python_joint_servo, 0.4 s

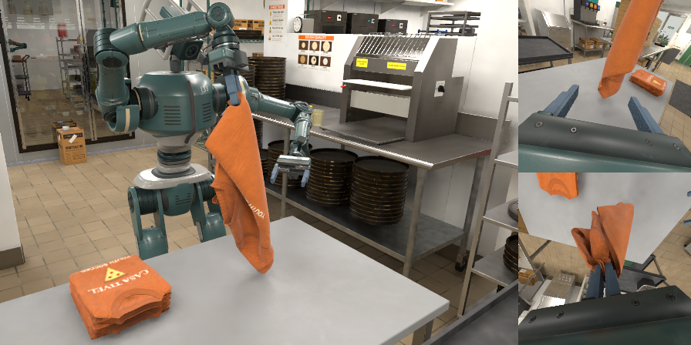R joints 129 14 -102 68 -71 90 21, 550 -63 514, 37 0 -93, -47 86 -19, 6. L joints 15 76 -41 122 137 -7 -74, 447 194 222, 63 -73 -26, -75 -66 0, 90. Torso joints 462. Base. Camera 1443 -591 675, -79 53 -32, 55 83 2
right.servo_j([2.258, 0.249, -1.777, 1.183, -1.247, 1.569, 0.372])
right.gripper.move(0.006)
left.servo_j([0.264, 1.320, -0.720, 2.128, 2.387, -0.123, -1.300])
left.gripper.move(0.090)
torso.move(0.462)
base.move(0.000, 0.000, 0.000)

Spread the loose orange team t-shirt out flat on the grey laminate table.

right.servo_j([2.262, 0.234, -1.795, 1.142, -1.226, 1.576, 0.630])
right.gripper.move(0.008)
